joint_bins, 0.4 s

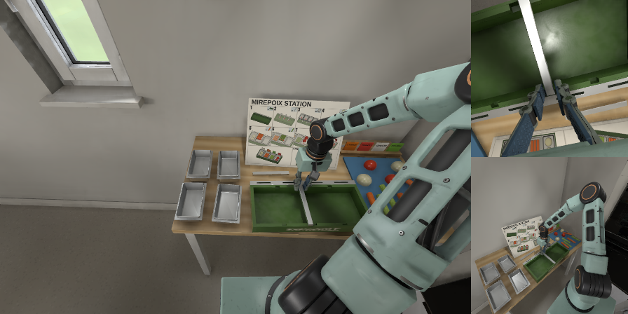R joints 54 42 44 118 -47 39 22, 434 -126 933, 0 0 -100, 0 100 0, 23. Torso joints 442. Base. Camera -1 134 1577, 67 -1 -74, -1 -100 0

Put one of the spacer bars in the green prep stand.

131 125 129 132 129 126 128 59 128 128 128 128
